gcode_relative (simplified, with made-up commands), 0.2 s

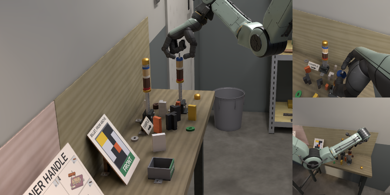R 392 -467 214, 12 36 -92, 92 -40 -4, 16, tips 23 31 129, 24 78 130, 8 54 76, -14 52 67. Camera 732 1297 748, -11 -93 -36, -99 13 -5

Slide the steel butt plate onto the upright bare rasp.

G91 G1 X0.7 Y4.7 Z13.6 A-1.0 B1.7 C0.5 S28.2
M100 (thumb) -1.5 -6.2 1.1
M100 (index) -1.6 7.3 1.1
M100 (middle) 0.0 -1.2 7.0
M100 (ring) 0.0 -3.0 7.2
